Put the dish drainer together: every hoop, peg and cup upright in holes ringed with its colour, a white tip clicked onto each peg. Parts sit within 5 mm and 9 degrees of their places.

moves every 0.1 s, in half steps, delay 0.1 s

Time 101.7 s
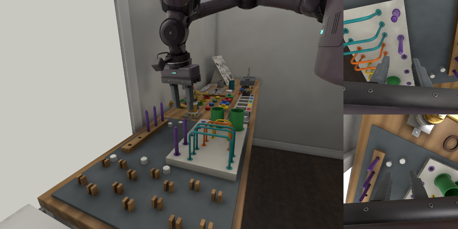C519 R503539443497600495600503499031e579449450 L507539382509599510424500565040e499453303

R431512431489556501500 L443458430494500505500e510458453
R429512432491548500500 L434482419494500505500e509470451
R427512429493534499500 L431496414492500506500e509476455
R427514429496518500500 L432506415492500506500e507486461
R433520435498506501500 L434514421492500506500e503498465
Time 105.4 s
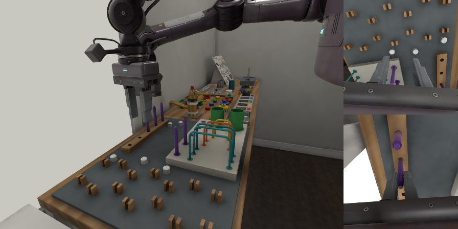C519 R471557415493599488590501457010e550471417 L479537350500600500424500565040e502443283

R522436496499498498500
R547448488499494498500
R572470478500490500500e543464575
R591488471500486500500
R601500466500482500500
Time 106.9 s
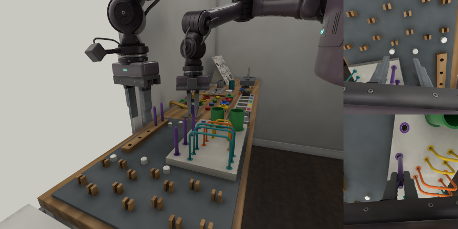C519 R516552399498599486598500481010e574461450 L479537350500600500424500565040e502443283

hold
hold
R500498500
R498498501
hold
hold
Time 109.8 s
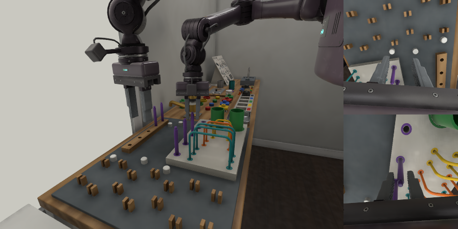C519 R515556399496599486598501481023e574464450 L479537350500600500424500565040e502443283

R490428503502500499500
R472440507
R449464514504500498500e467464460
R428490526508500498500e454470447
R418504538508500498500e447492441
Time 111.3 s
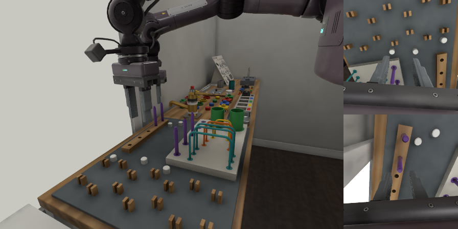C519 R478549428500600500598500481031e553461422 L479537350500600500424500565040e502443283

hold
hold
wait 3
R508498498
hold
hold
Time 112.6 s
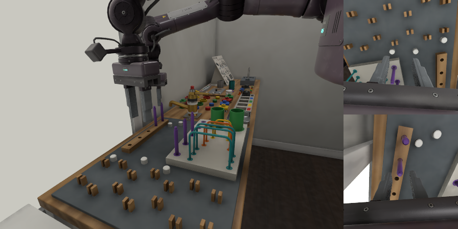C519 R478552429500600500598500481031e552463422 L479537350500600500424500565040e502443283

R504532500
R505528497
R506516499
hold
hold
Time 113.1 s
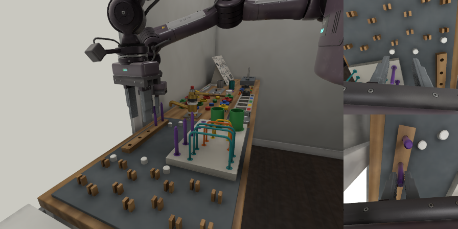C519 R478560429500600500598500481011e551468420 L479537350500600500424500565040e502443283

hold
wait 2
R507482501
R507462501
R510442497
R522436494
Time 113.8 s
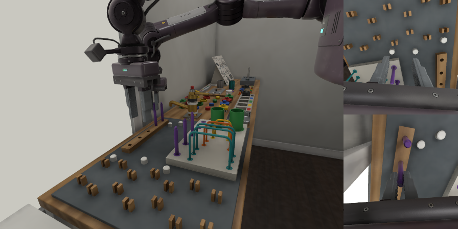C519 R478554429500600500598500481010e552466421 L479537350500600500424500565040e502443283

R547448488
R573470480
R591488476
R601500470
R607506468e558490559
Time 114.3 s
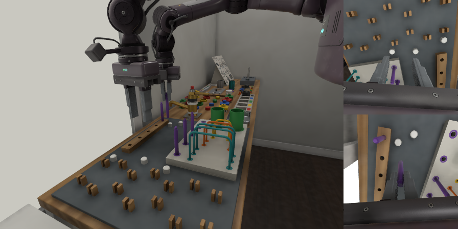C519 R495545424499600500598501480010e564455437 L479537350500600500424500565040e502443283

R604508467e552492546
R600512469
R591514471
R564524480
R532528489
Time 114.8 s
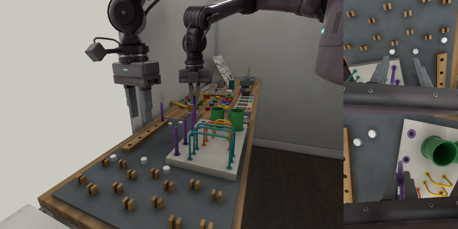C519 R521549415500600500598500480010e579454452 L480537350500600500424500565040e502443283

R513518494502500499500
hold
hold
hold
hold
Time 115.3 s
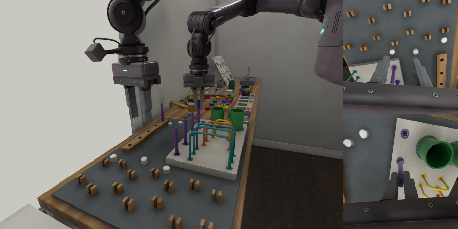C519 R523552414500600501598500480010e580456453 L479537350500600500424500565040e502443283

hold
R500500500
R498500501
hold
R502498499
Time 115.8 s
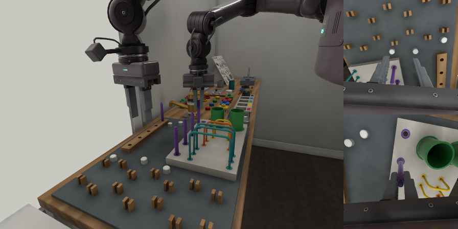C519 R523552415500600500598500480010e580456453 L479537350500600500424500565040e502443283

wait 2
R502502499498500501500
R503506501
R503510501498500501500
R502510499
R502512499
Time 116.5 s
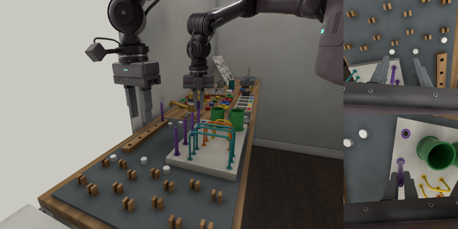C519 R523554415500600499598500480010e580457453 L479537350500600500424500565040e502443283

R502514499
R502518499
R502518499
hold
R502500499
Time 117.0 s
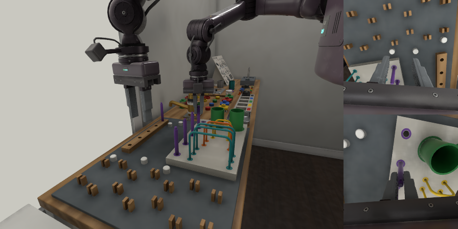C519 R523558415500600499598500480010e579459453 L479537350500600500424500565040e502443283

hold
hold
R502498499500500500513
hold
hold
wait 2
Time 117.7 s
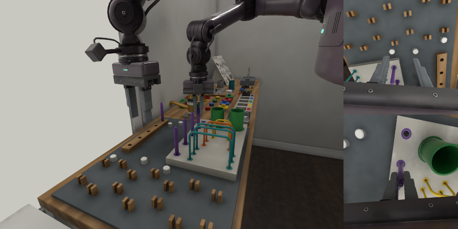C519 R523558415500600499598500480017e579460453 L479537350500600500424500565040e502443283

hold
R503490501
R503474501
R502454499500500500509e505474497
R502434499e508458494
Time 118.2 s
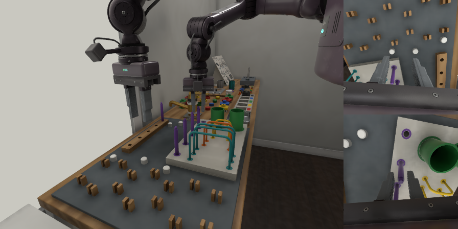C519 R523555415500600499598500480030e580458453 L479537350500600500424500565040e502443283

R489430501e501448484
R470442503e486458476
R448464512e466480468
R426490521e453498463
R416506532
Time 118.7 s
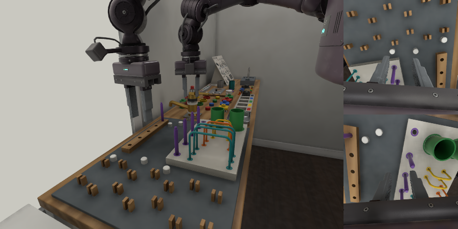C519 R514540417500600499598500480032e579448449 L480537350500600500424500565040e502443283

R418510542
R425508552
R432508562503500501500
R441512567
R452516566
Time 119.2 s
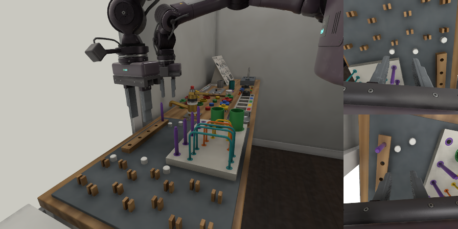C519 R492543431500600500598500481032e565452438 L479537350500600500424500565040e502443283

R466522554
R485526532
R495520513
R502508504
hold
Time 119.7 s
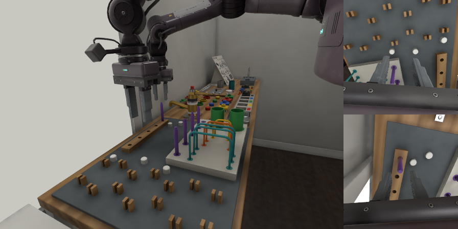C519 R485549441500600500598500481032e558459431 L479537350500600500424500565040e502443283

R506500499500500500500
hold
hold
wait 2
R506498499
R506498499
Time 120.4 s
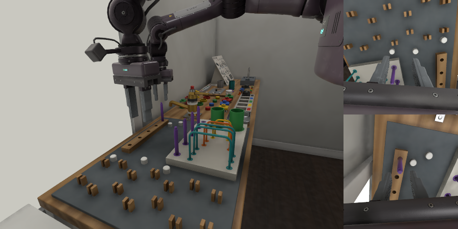C519 R485549441500600500598500481032e558459431 L479537350500600500424500565040e502443283

hold
hold
R503510501
R502524504
R503532501
R503534501500500500468
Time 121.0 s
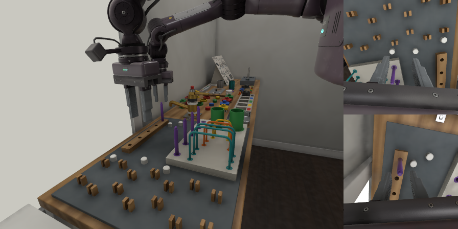C519 R485552442500600500598500481032e558461431 L479537350500600500424500565040e502443283

R504532500
R504526500
R504514498
hold
hold
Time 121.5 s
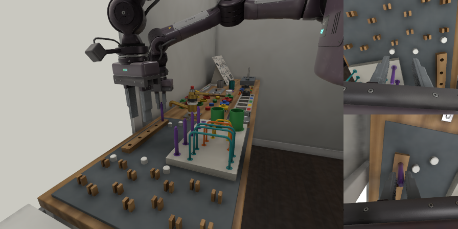C519 R485560442500600500598500481011e556466430 L479537350500600500424500565040e502443283

R506500499
hold
hold
R504482500
R506462499
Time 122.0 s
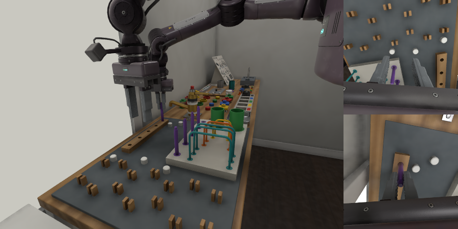C519 R485560442500600500598500481010e557466431 L479537350500600500424500565040e502443283

R510442497
R521434497
R547448491
R574470484
R592488479e567474565
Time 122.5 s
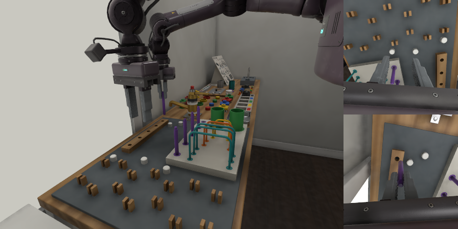C519 R489546441500600500598500481010e563456436 L479537350500600500424500565040e502443283

R602500477e572482560
R607506472e572494556
R606508470500498500500e570498548
R602510472
R593514477
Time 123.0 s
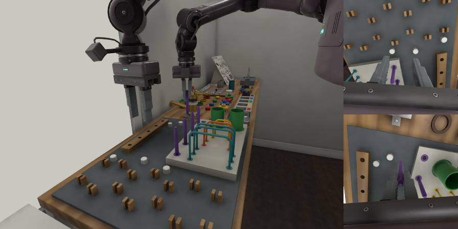C519 R517546434499600500598501481010e584451454 L479537350500600500424500565040e502443283

R564522484
R533528490
R513520494
hold
hold
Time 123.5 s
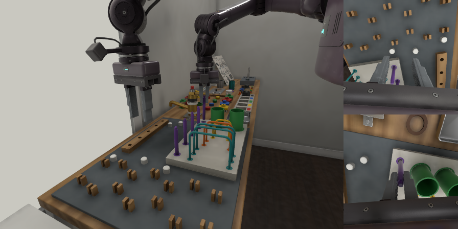C519 R531552430500600500598500481010e593455459 L479537350500600500424500565040e502443283

hold
R504498498
hold
hold
R500498500
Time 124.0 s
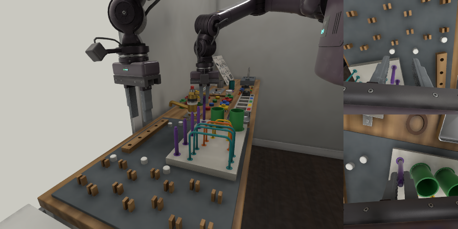C519 R531552430500600500598500481010e593454459 L479537350500600500424500565040e502443283

hold
hold
hold
R502504499
R500508500
R500510500
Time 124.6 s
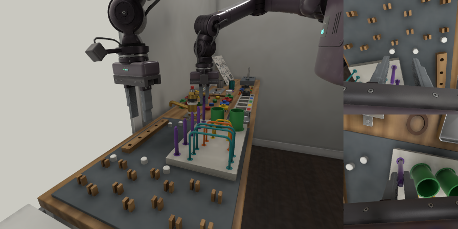C519 R531553430500600500598500481010e593455459 L479537350500600500424500565040e502443283

R502510499
R504512498
R502514499
R502516499
R502516499
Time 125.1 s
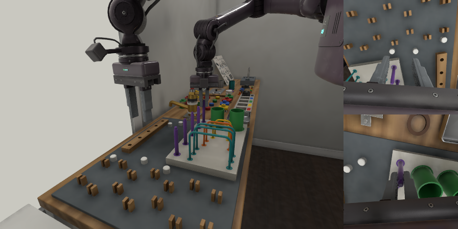C519 R531556431500600500598500481010e592456459 L479537350500600500424500565040e502443283

hold
R502502499
hold
hold
R502498499500500500513
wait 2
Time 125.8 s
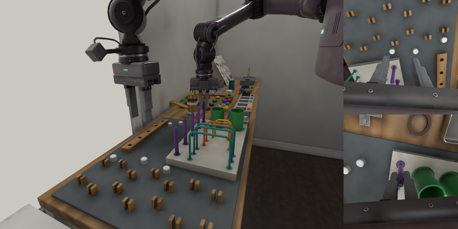C519 R531558431500600500598500481010e592458459 L479537350500600500424500565040e502443283

hold
hold
hold
R501496497
R501482497
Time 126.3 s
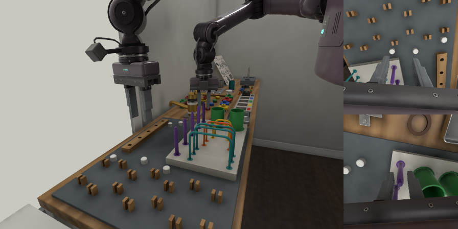C519 R531558431500600500598500481023e592458459 L479537350500600500424500565040e502443283

R502462499500500500517e503480496
R502440499e506470495
R497430499500502500500e506472495
R484448503500506500500e490480489
R467480510500510500500
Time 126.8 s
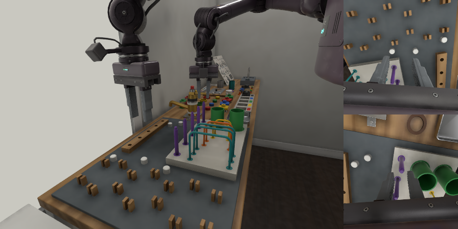C519 R530545431500600500598500480024e594452459 L480537350500600500424500565040e502443283

R446518513500516500500
R433546517500522500500
R428560517500522500500
R431564518500522500500
R446570513501518502500
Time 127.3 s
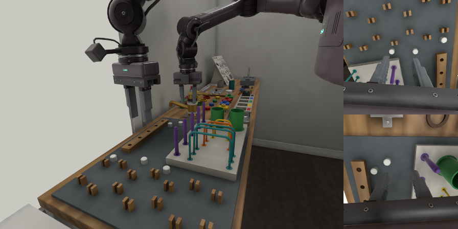C519 R513554435500600499593499463040e581456454 L479537350500600500424500565040e502443283

R464572509501512502500
R482560504e467534478
R496542502
R502520499
R504506498
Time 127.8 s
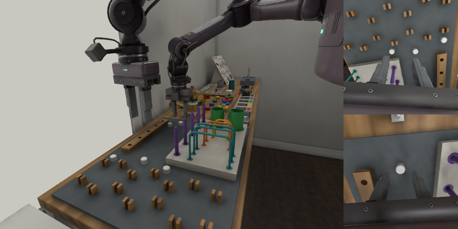C519 R506570437500600500590500456040e571466448 L479537350500600500424500565040e502443283

hold
hold
R503508501
R503518501
R503526501
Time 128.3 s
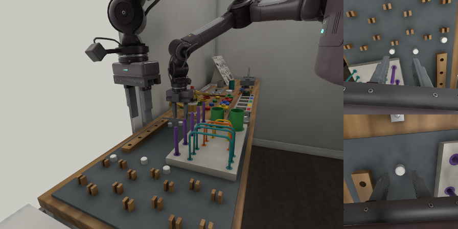C519 R506572437500600500590500456040e571467448 L479537350500600500424500565040e502443283

R501526502500500500460
R503526501
R503520501
R503510501
hold
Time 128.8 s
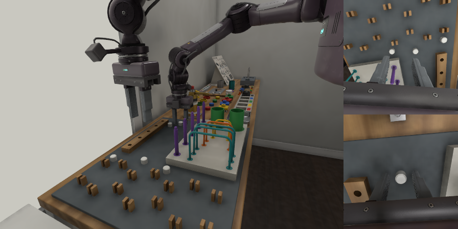C519 R506579438500600500590500456038e570471447 L479537350500600500424500565040e502443283

hold
hold
hold
hold
R504482498
R504464498
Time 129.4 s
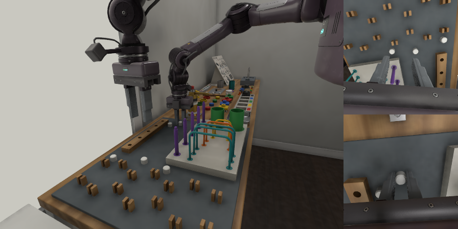C519 R506578438500600500590500456019e570471447 L479537350500600500424500565040e502443283

R508446498
R515432495
R530418489e528452515
R546414484502500499500e538446519
R561420479
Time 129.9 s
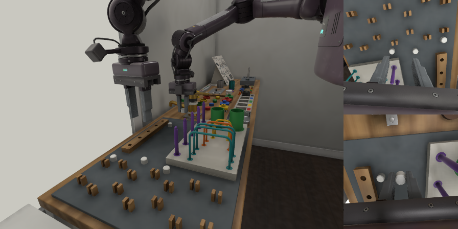C519 R510561436500600500590500456019e576462451 L479537350500600500424500565040e502443283

R571430476
R573444476
R568460475
R548484483
R526502489
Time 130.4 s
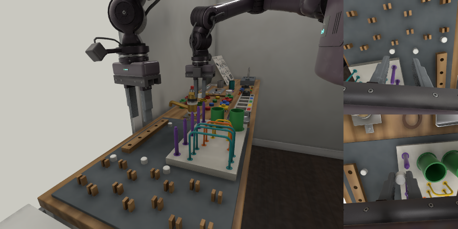C519 R528545430500600501590501456019e591453458 L480536350500600500424500565040e502443283

R513506494
hold
hold
hold
R504510505
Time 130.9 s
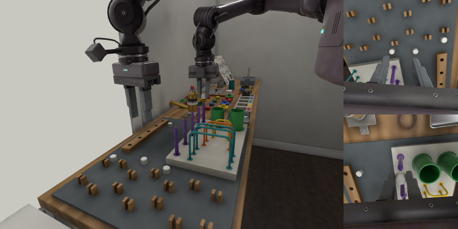C519 R530546429500600500590500456019e593454459 L479537350500600500424500565040e502443283

R507518510499500503500
R505518506
R504514503
R502514499
R501512497
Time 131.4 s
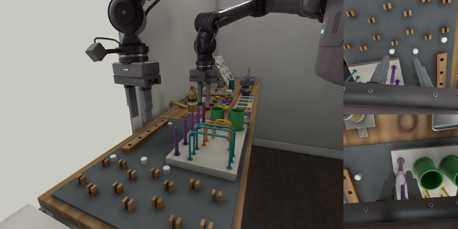C519 R531551431499600500590501456019e594456460 L479537350500600500424500565040e502443283

R501516497e489502496
R502518499
R503516501
R505514502
R505510502
